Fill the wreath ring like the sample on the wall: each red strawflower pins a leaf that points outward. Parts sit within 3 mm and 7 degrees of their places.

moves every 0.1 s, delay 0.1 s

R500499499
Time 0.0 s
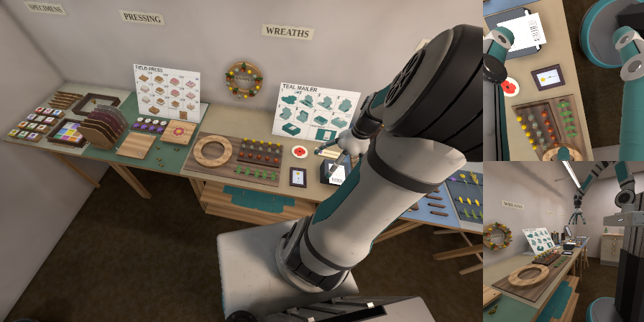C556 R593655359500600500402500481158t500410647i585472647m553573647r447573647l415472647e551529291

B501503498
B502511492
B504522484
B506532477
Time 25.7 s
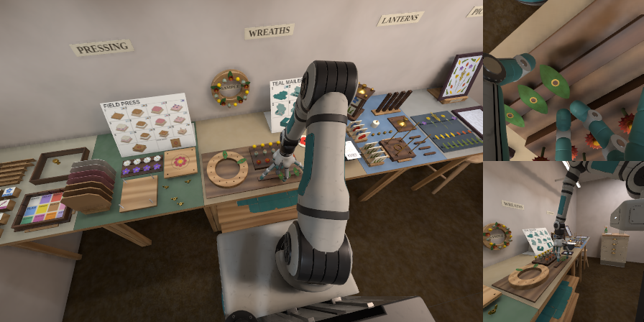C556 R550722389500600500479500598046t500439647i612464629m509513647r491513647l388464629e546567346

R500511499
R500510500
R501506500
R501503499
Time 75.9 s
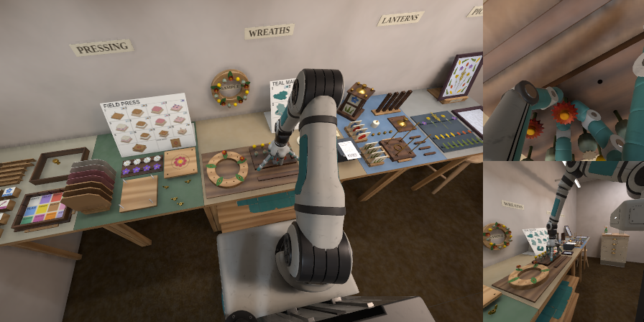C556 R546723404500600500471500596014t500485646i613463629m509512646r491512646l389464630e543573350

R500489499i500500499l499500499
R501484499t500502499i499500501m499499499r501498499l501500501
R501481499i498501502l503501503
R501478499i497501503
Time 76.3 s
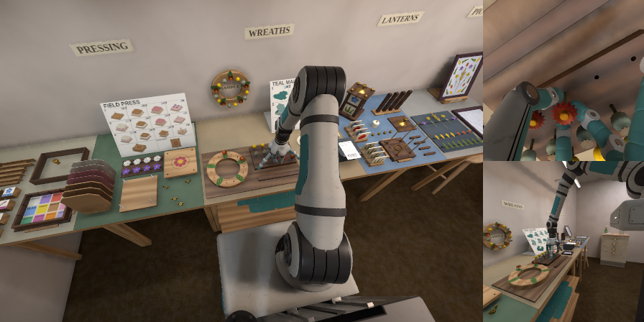C556 R546717404500600500471500596011t500487646i612464630m508511646r492511646l389464630e543569347

R493480495500501500500i496501504l504501504
R480486489500502500500i496501503l503501502
R466491481500503500500l501500500
R454494475500504500500i499501501l499500499
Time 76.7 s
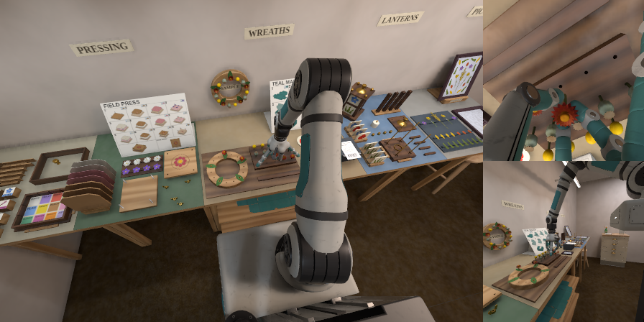C556 R539710401500600500473500596010t500487645i607465634m508511646r492510646l393465635e538562343

R447497471500504500500i499500500
R445499470499505500500
R448499471500505500500
R453500473500504501500
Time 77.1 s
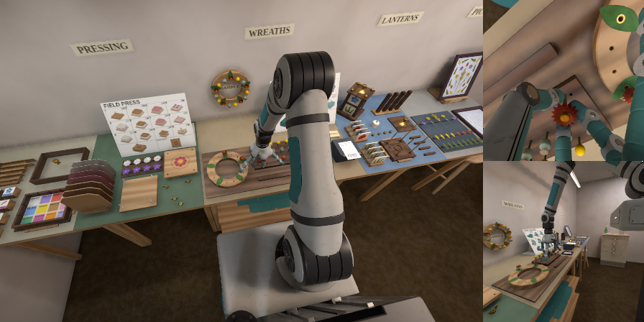C556 R516709389501600500480500598010t500487645i605466635m508511646r492510646l394466635e524558338

R462500478500503501500
R472500484500503501500
R482500489
R490501494
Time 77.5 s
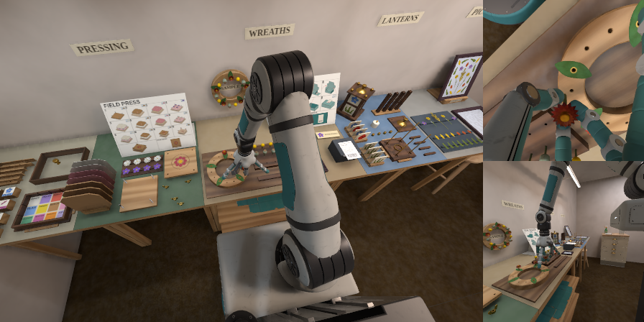C556 R500710380500600500485500599010t500487645i605466635m508511646r492510646l394466635e517557335

R496501497
hold
hold
hold
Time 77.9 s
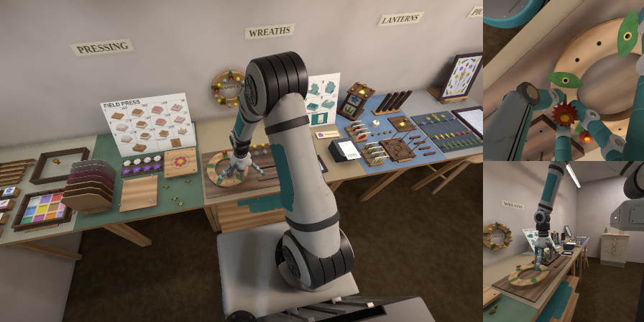C556 R498710379500600500485500599010t500487645i605466635m508511646r492510646l394466635e516557335

hold
R498505494l498499498
R495510490
R496511492
R500510498
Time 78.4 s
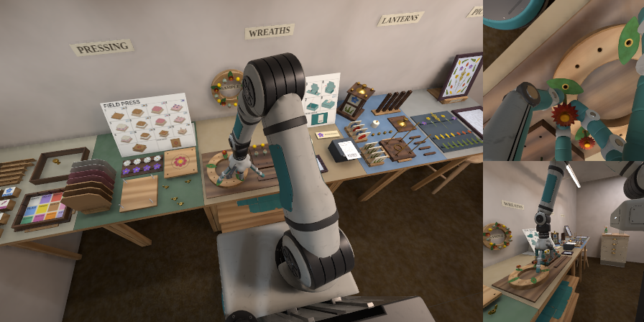C556 R497714376500600500485500599010t500487645i605466635m508511646r492510646l395466636e514559336

R502507501
R502504501
R502502501
hold
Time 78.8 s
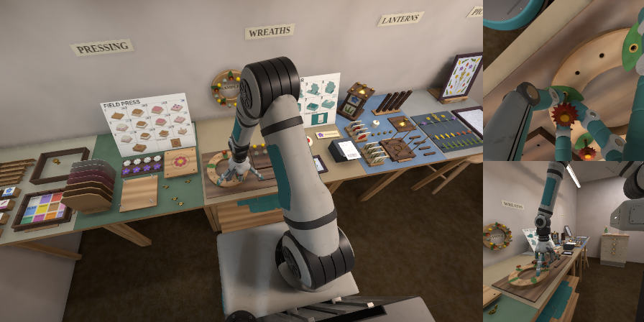C556 R497717377500600500485500599010t500487645i605466635m508511646r492510646l395466636e513561337

R501501500
hold
hold
hold
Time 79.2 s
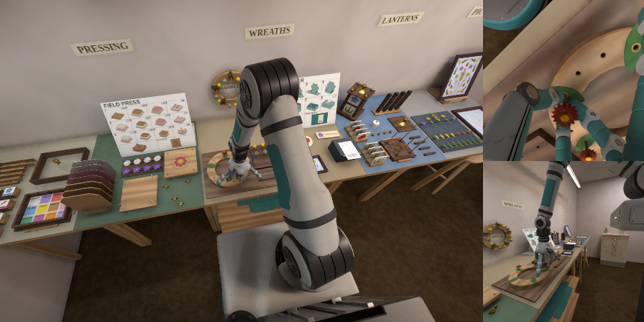C556 R497717377500600500485500599010t500487645i605466635m508511646r492510646l395466636e513562338

R502503500l496499497
R502506501t500497501i502500499m502502501r498503501
R501507501t500490501i504499498m505507501r495508501l493498494
R501506499t500487501i505499496m507510501r492511501l494498494
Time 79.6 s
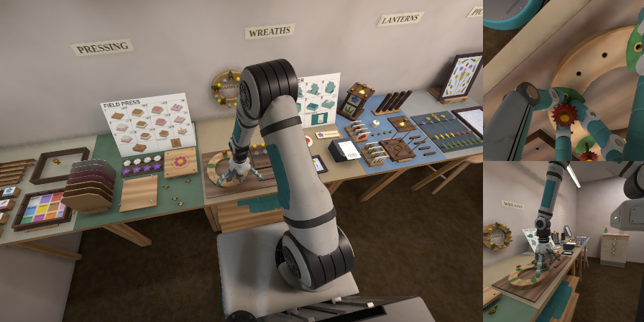C556 R497719378500600500485500599016t500484646i608465634m509513646r491513646l392465633e513564339

Rt500489500i505498495m506509500l496499496
R501500499500500500500t500494500i503499497l497499497
Ri502499498m502503500
R501499500
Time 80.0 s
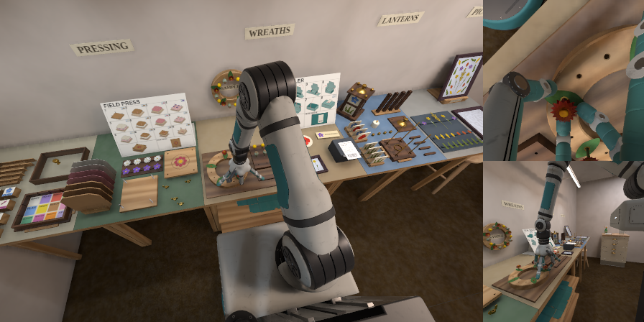C556 R497721378500600500485500599036t500473646i609464633m515521646r485521647l390465632e513564339

Ri504499496
Rl497499497
R501494499
R501486499
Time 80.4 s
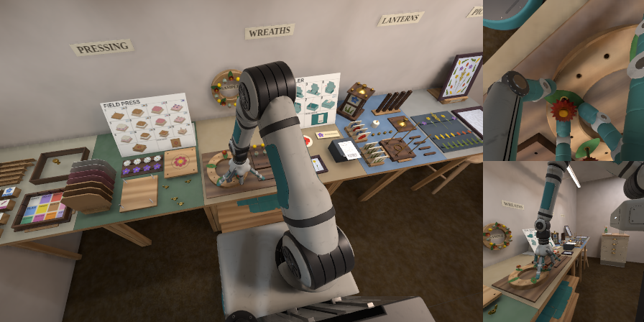C556 R497720378500600500485500599037t500473646i610464632m515522646r484521647l389464631e513564339

R505477501
R513471504
R527475512500499500500
R545487521500497500500
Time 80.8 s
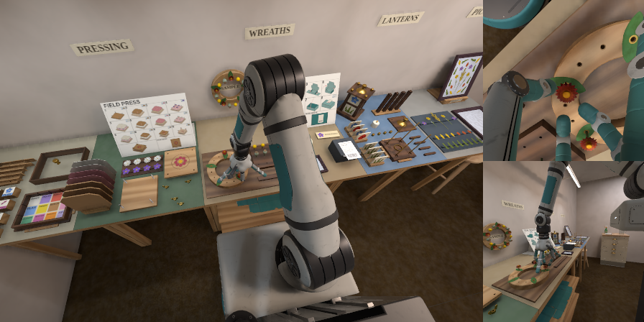C556 R503709381500600500484500599037t500473646i610465632m515522646r484521647l388464630e519556335

R556496526500496500500
R559499528500496500500
R559500527500496499500
R558500527500495499500
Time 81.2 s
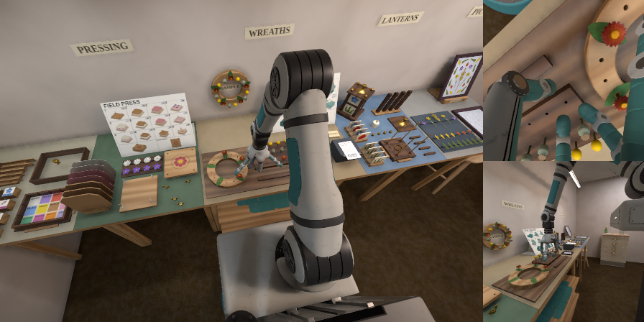C556 R528708393500600500478500598037t500473646i610465632m515522646r484521647l388464630e533559340

R556501526500496499500
R551503524500497499500
R543505520500497500500
R532506515501498500500
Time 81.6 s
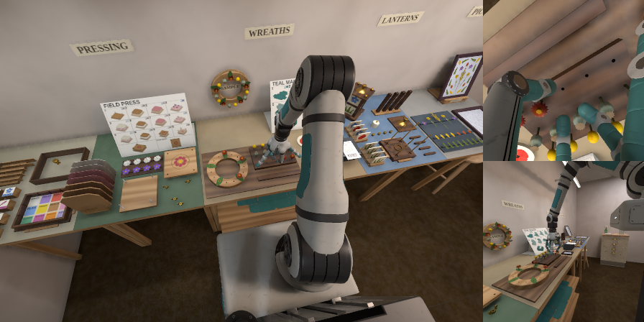C556 R548710403500600499473501596037t500473646i610465632m515522646r484521647l388464630e545565344

R521507509
R511507504
R505505502
hold
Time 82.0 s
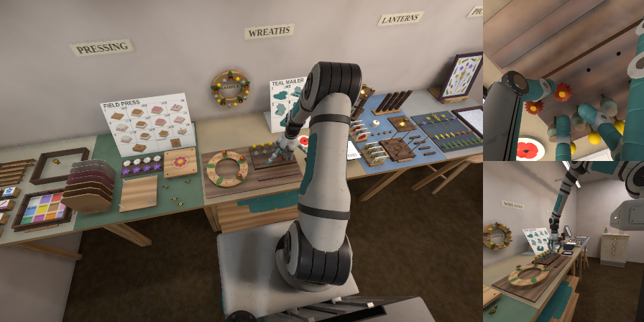C556 R556713407500600500472500596037t500473646i610465632m515522646r484521647l388464630e549568346

hold
hold
R500499499
R500501499
R501508499
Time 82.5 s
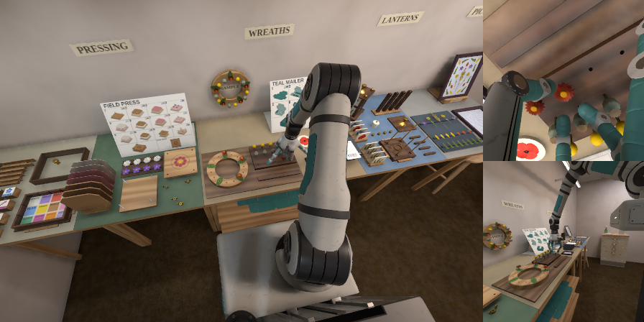C556 R556714407500600500472500596037t500473646i610465632m515522646r484521647l388464630e549569347

R501516498
R501518498
R501515499
R501510499
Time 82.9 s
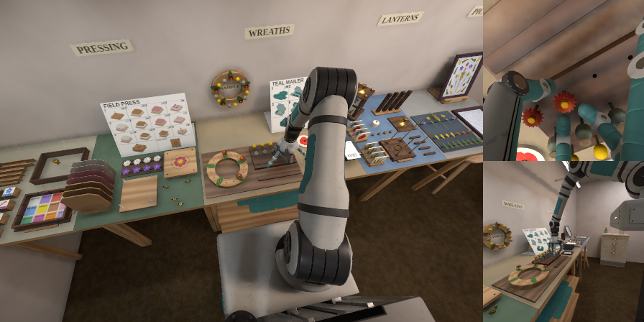C556 R557721406500600500472500596037t500473646i610465632m515522646r484521647l388464630e549574349

R501506498
hold
R500501499
hold
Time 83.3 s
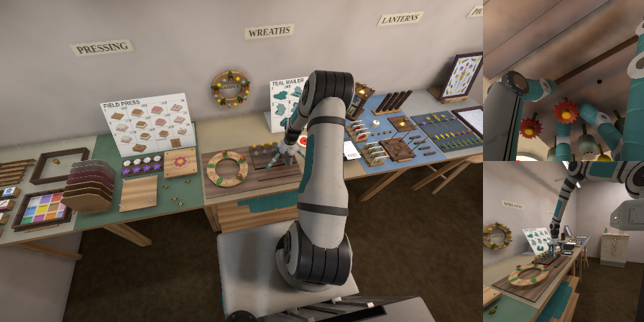C556 R557723406500600500472500596037t500473646i610465632m515522646r484521647l388464630e550575350

hold
Rt500501500i503499497m500499500r502498499l499499499
Rt500505500m498496500r504495499
Rt500508500m495494500r505493500
Rt500510500m494492500r506492500l499500499
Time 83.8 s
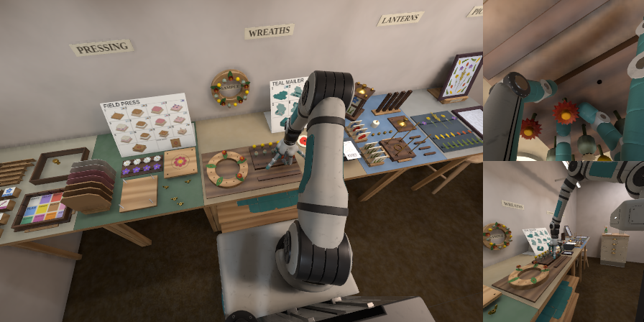C556 R557723406500600500472500596029t500477646i610464632m514519646r487518646l388463630e550575350

Rt500502499m499499499r501499499
Rt500502499i501499499m499498499r501498499l501501501
Rt500502500i503499497m499498500r501498500l499500499
Rt500503501
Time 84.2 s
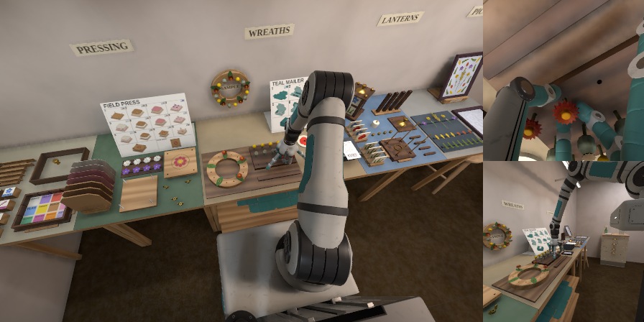C556 R557723406500600500472500596020t500482646i610464632m511515646r490514646l390464632e550575350

Rt500503501m498497501r502497501
Rt500501500m499499500r501499500
Rt500502499i501500499m499498499r502498499l499500499
Rt500501500i503499497m500499500r501499500l498499498
R500498499t500502499i502499498m499498499r501498499l499499499
